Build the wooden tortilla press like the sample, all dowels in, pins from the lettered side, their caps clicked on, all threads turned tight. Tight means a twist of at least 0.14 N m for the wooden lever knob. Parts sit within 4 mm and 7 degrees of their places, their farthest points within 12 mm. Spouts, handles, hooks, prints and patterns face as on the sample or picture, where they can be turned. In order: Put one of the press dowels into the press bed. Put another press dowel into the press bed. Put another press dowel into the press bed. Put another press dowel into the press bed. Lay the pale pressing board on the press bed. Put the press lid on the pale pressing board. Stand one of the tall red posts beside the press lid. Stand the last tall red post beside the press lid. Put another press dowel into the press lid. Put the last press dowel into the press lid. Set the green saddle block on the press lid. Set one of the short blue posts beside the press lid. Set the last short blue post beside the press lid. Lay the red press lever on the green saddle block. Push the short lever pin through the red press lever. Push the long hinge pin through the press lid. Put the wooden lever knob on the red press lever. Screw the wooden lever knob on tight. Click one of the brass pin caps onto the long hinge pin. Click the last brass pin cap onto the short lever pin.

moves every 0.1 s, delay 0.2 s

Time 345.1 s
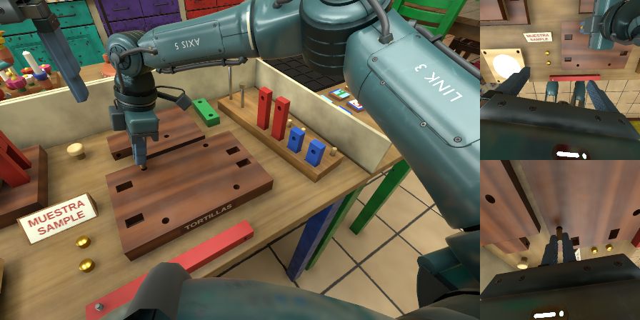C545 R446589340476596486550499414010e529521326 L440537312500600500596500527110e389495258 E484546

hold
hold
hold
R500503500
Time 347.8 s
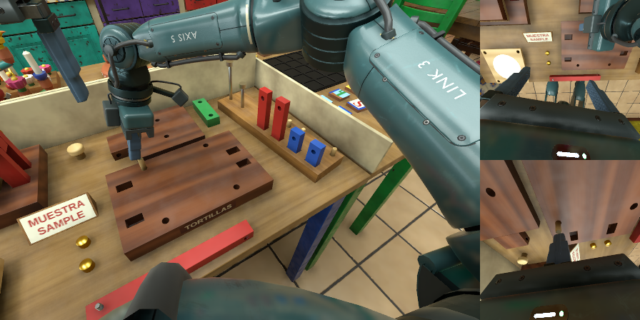C545 R444586340476596486550500414000e528519326 L440537312500600500596500527110e389495258 E484546

R500517500
R500522500
R501525499
R501525499
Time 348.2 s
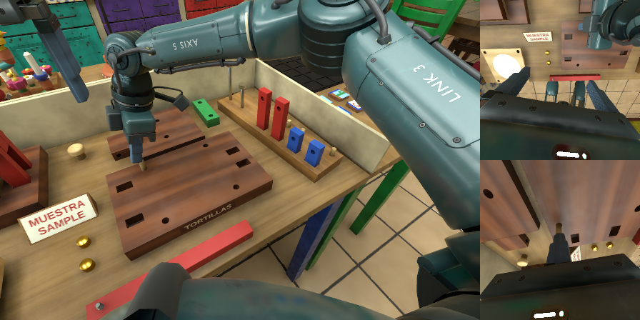C545 R444588340475596486550501413000e528521326 L440537312500600500596500527110e388495258 E484546

R501522499
R500518499
hold
hold
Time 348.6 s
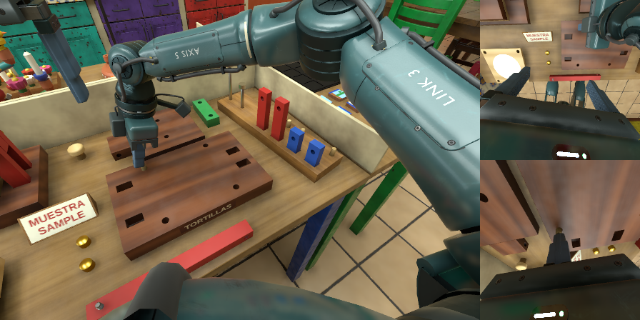C545 R444591340475596486550501413000e528522327 L440537312500600500596500527110e388495258 E484546

R500511499
R500505499
R500502499
R500499500500499500500
R503491502502495500500
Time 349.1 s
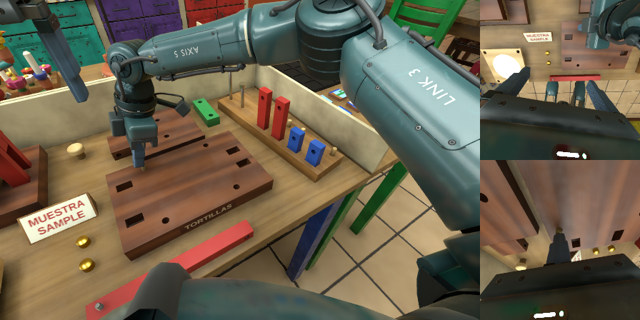C545 R444590340476596486550500413000e528522326 L440537312500600500596500527110e389495258 E484546

R508482506504489501530
R515482513507479501500
R522488519510469501500
R525494521511464500500
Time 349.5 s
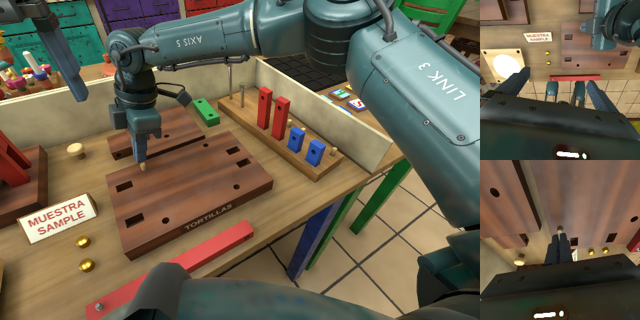C545 R448585343478597488565506424012e531519327 L440537312500600500596500527110e389494258 E484546

R526497522511463500500
R527499522511462499500
R527499522511461499500
R526498521510462498500
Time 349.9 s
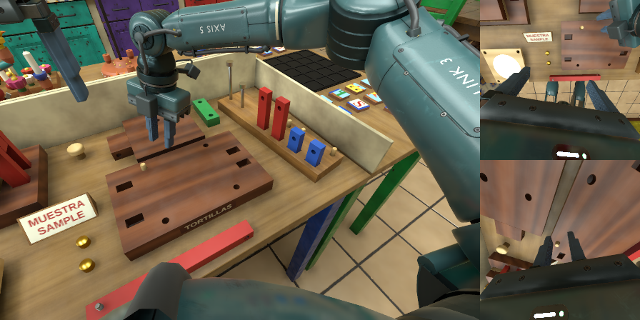C545 R460583352483598494595515472030e539520328 L440537312500600500596500527110e389495258 E484546

R527498522509462497500
R527499522509461497500
R527499522508461497500
R526498522508461496500
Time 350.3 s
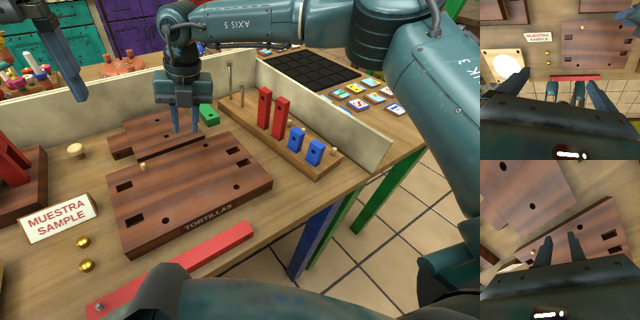C545 R472582362488599500594512532030e546521330 L440537312500600500596500527110e389495258 E484546

R526498522508461495500
R527498522507461494500
R527498522506461494500
R527499522506461494500e511498500
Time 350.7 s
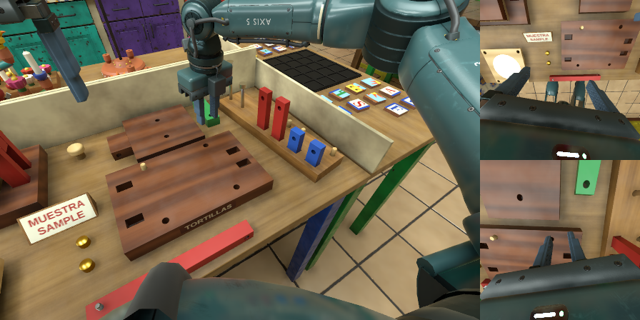C545 R484581371493600506561500580030e552522330 L440537312500600500596500527110e389495258 E484546

R527499522506461493500
R527497522505461492500
R527497522504461491500
R526498522504461491500
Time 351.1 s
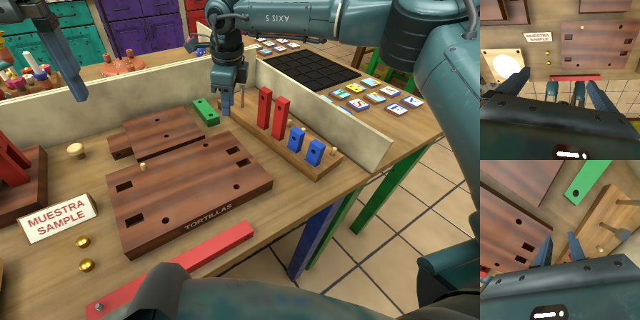C545 R496580381498599512505488599030e557522330 L440537312500600500596500527110e389494258 E484546

R526498522504461491500
R526499522503462490500
R527501522502462489500
R527504522502462488500
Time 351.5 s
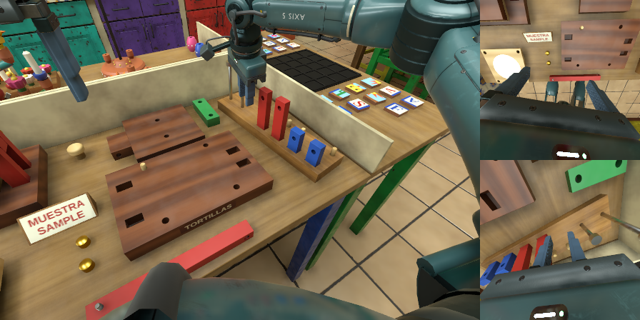C545 R508579391503598518448486584030e561523330 L440537312500600500596500527110e389494258 E484546

R525508521502464489500
R519514516501472491500
R514518510500480493500
R507515505500490496500
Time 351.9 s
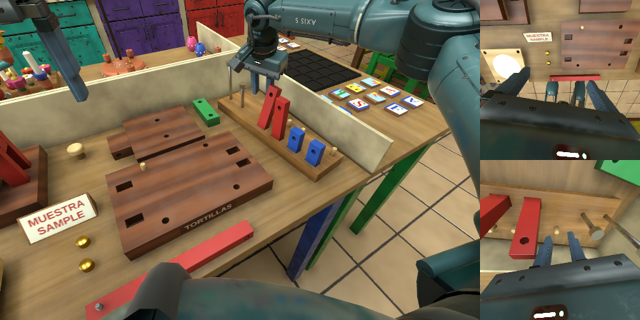C545 R518583399508597523412496547030e564526330 L440537312500600500596500527110e389494258 E484546

R502510502
hold
R499502500500500500500
hold
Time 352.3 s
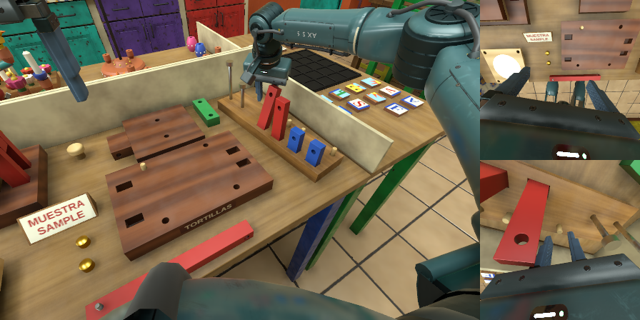C545 R520588401509597524408499539030e564528331 L440537312500600500596500527110e389494258 E484546

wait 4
R500501499
hold
hold
hold
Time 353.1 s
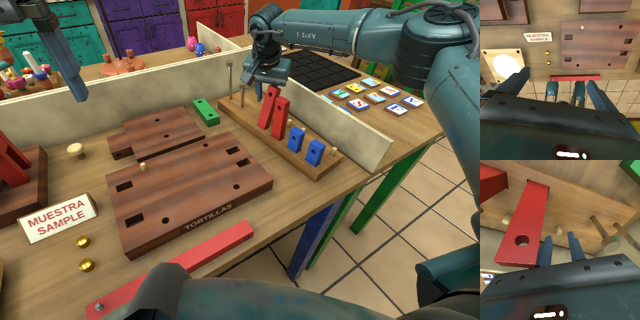C545 R520588400509597524408499539030e564528331 L440537312500600500596500527110e389494258 E484546

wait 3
R500510500500500501500
R501518501
R501522500
R501524499500500500470
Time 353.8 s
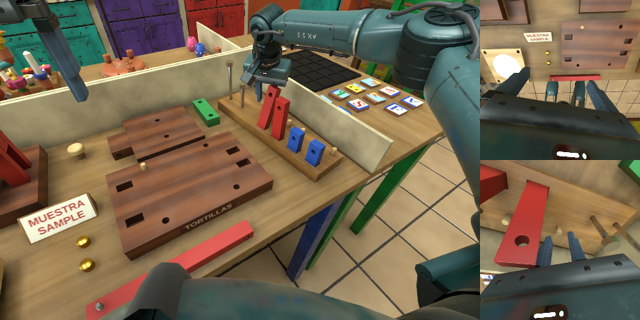C545 R520588401508597523408498539030e564529331 L440537312500600500596500527110e389495258 E484546

R501524500
hold
hold
R501523501
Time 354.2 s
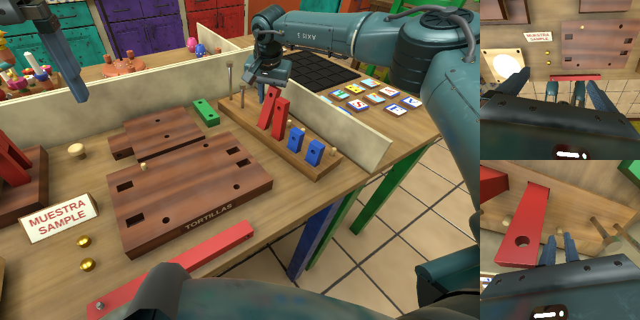C545 R520589401506598521408498539008e563530332 L440537312500600500596500527110e389495258 E484546

hold
R501521501
R501513501
R501501502
R501481502
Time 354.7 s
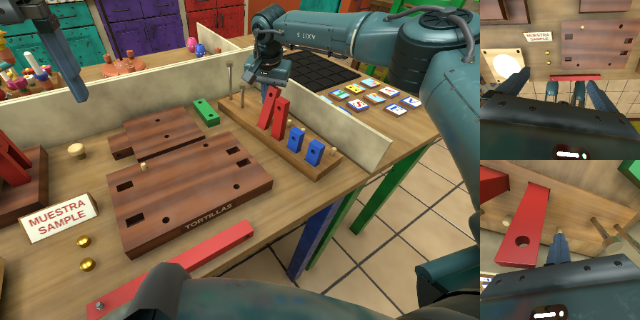C545 R520589401507598520408498539000e563530332 L440537312500600500596500527110e389495258 E484546

R500462502
R495457497503497500500e502476495
R489466490501493500500
R476478477500485500500
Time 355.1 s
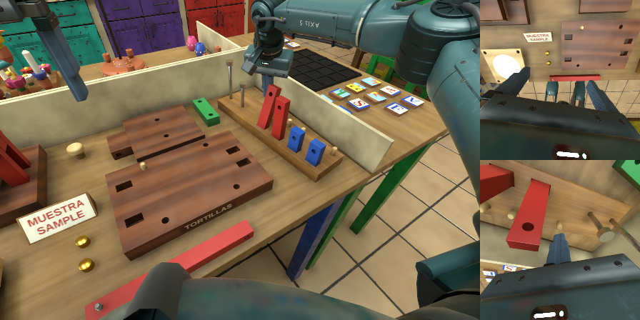C545 R520578400507597523408498538000e564523330 L440537312500600500596500527110e389494258 E484546

R465487465499478500500
R458496459499473500500
R457505457499472500500
R457514457499472500500
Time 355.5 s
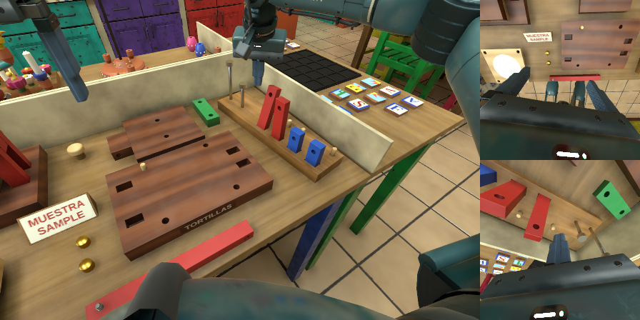C545 R508569389501597524401498513000e566518328 L440537312500600500596500527110e389495258 E484546

R459520459500473501500
R460523460501475501500
R464523464501477501500e487506503
R474523474501483500500
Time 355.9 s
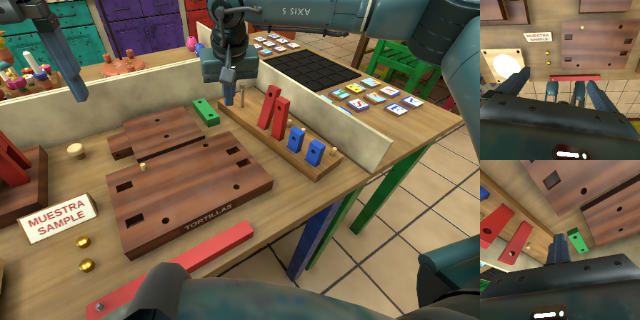C546 R489576370491597523404498471000e563521329 L440537312500600500596500527110e389495258 E484546

R485522484501490500500
R494516494500496501500
R499511498
R501505500500500500500
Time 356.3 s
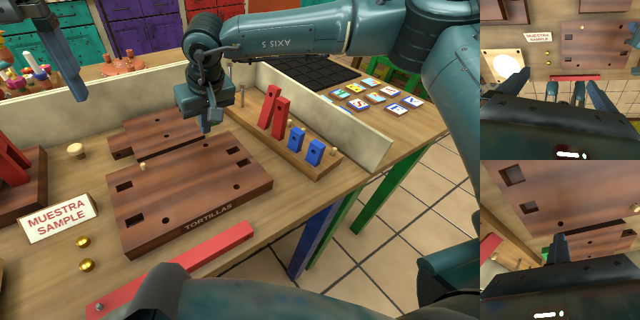C545 R479585360486596523413499450000e559524330 L440537312500600500596500527110e389494258 E484546

hold
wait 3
R500499501
hold
hold
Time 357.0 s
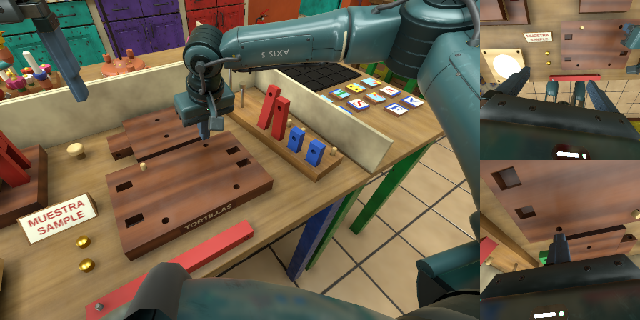C545 R479587360486596522413499450000e559524331 L440537312500600500596500527110e389494258 E484546

hold
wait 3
R508491502498505501530
R517480504496511501500
R528468506495518502500
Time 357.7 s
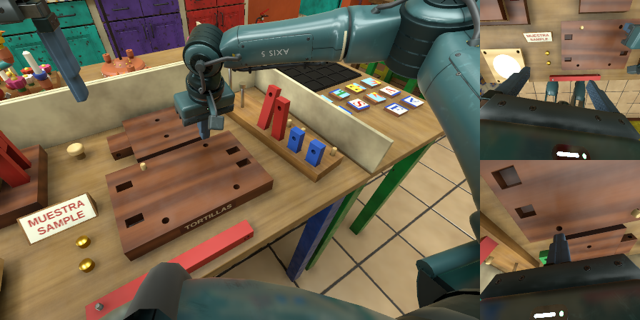C546 R480585360486597522412497453000e561524330 L440537312500600500596500527110e389494258 E484546

R535460507494523502500
R540457508493526502500
R542458509493528502500
R547469510492531501500e526487488
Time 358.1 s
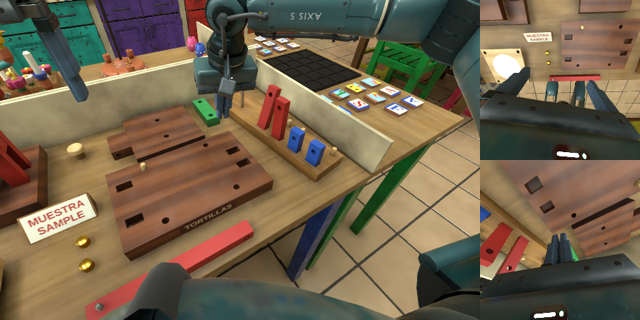C545 R495569363489598517402492484013e571517327 L440537312500600500596500527110e389495258 E484546

R552482510491534501500e527492488
R555492511492536500500
R555498511493536499500
R554503510493535499500
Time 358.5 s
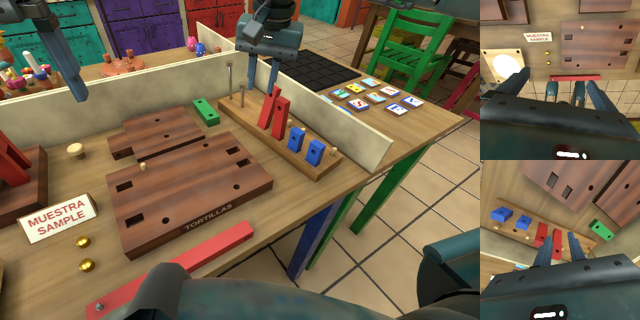C545 R517559367494599509407491535030e583514321 L440537312500600500596500527110e389495258 E484546

R551508510494533498500
R540517508495526498500
R526526505497517498500
R513540502499509499500e508512499
